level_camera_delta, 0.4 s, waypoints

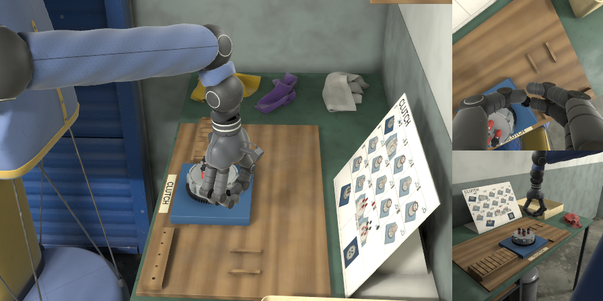R -12 871 1113, 3 100 -2, -64 1 -77, 1, tips 0 -13 158, 15 7 159, -15 14 161. Base. Camera 1805, -2 56 83, 100 3 0

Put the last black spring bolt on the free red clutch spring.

R502476523504564509499t500502499i500500500m500497499 B500500500
